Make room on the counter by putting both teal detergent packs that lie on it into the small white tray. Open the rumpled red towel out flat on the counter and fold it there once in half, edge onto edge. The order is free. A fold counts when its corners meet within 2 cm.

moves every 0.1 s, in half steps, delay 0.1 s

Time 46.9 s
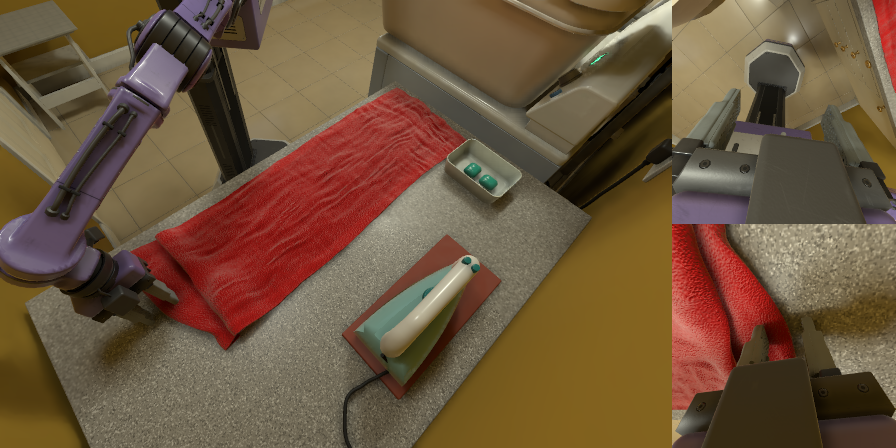C560 R430644286528596492429515431040e441576368 L514571490500600500495500400094e494535569

hold
R500504500501500498492
hold
R500502500500500500492
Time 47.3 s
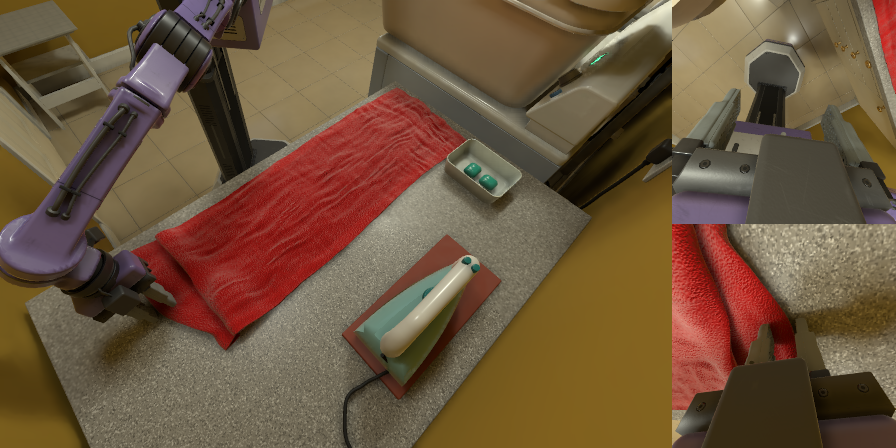C560 R430644286529596492429516431027e442576368 L514572490500600500495500400094e494535569

hold
R500502500500500500492
hold
R498504499502500501495
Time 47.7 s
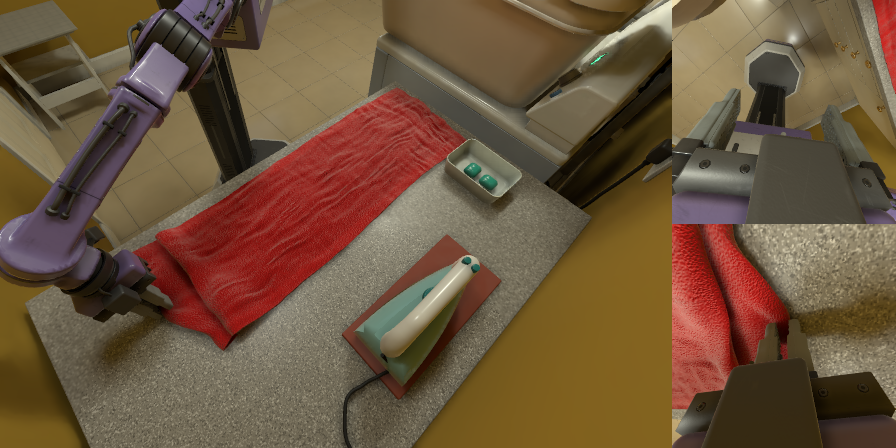C560 R430644286529595492430516431012e442576368 L514571490500600500495500400094e494535569

hold
R498506499502502501497
R498506499500502500500
R498506499
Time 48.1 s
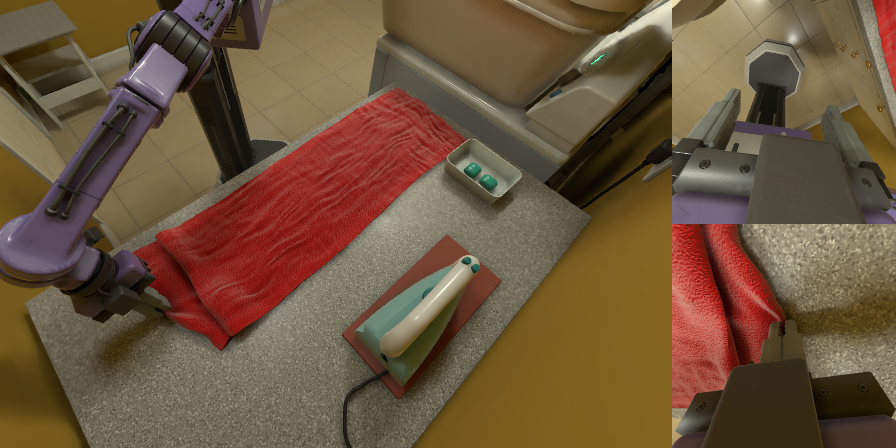C560 R430644286529596493429516431005e441576368 L514571490500600500495500400094e494535569

hold
R498506499502500501497
hold
R492498494499504512500
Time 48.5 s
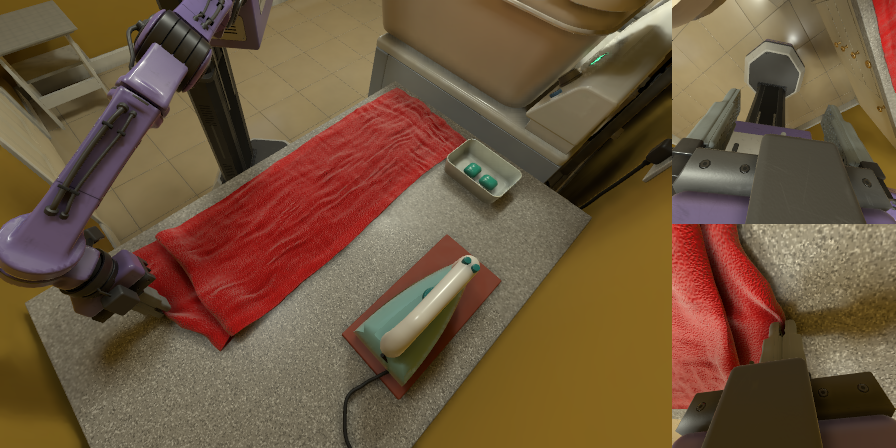C560 R430644286529595492429516431004e441576368 L514571490500600500495500400094e494535569

R479484485495510531500
R465472473489516546500
R456464466483520547500
R448470460479520536500
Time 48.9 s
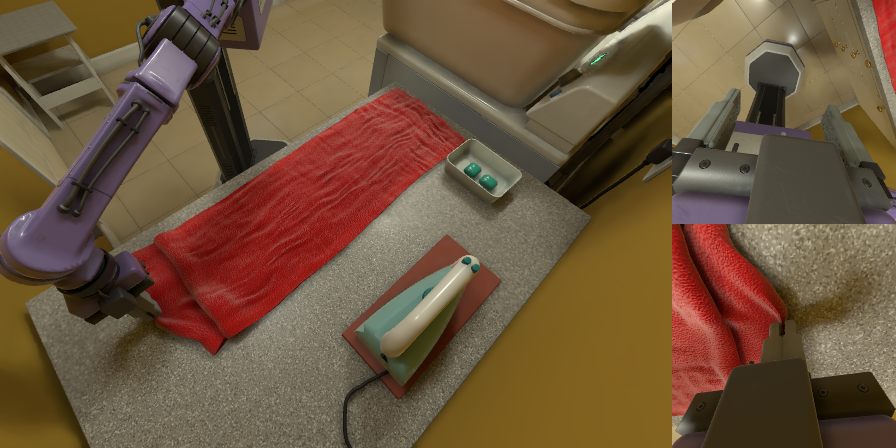C560 R426641283511599488424501435004e445574368 L514571489500600500495500400094e494535569

R438482456472520522500
R433496452469518512500
R430506450467516505500
R436514452470514503500
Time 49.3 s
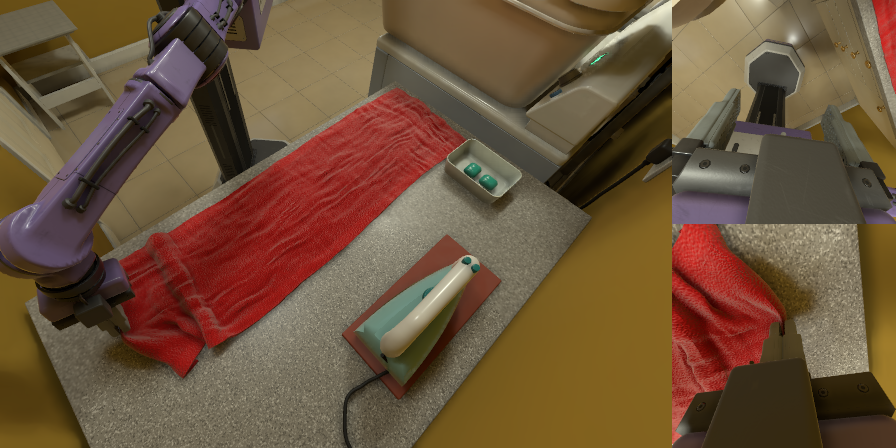C560 R416638275496596472418481446004e448574368 L514571490500600500495500400094e494535569

R445518460473514503500
R461516472479510502500
R477510484
hold
